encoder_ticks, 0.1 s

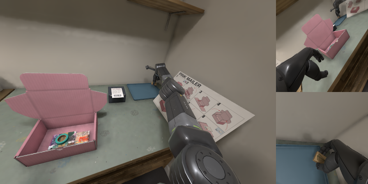R joints 100 60 -66 16 53 -57 23, 504 -831 61, 3 -6 -100, 42 -91 7, 31, tips 15 19 124, 24 66 125, 6 65 125, -10 40 58, -21 40 53. L joints 54 56 -23 131 84 -69 1, 433 141 118, 18 -27 -95, -51 80 -32, 40, tips 15 -20 125, 21 -75 125, 5 -75 125, -9 -38 58, -21 -38 54. Torso joints 160. Base. Head -50 26. Camera 154 -72 458, 47 -69 -55, -76 -64 15
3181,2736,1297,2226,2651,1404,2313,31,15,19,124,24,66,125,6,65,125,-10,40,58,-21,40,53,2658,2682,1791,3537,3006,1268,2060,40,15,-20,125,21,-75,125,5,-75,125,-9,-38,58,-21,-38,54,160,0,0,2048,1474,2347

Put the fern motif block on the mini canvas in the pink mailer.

3181,2737,1297,2227,2650,1404,2314,17,16,35,121,23,58,123,6,58,123,-11,42,57,-21,41,51,2658,2682,1792,3538,3006,1268,2060,40,15,-19,125,21,-75,125,5,-75,125,-9,-38,58,-20,-38,54,160,0,0,2048,1474,2347
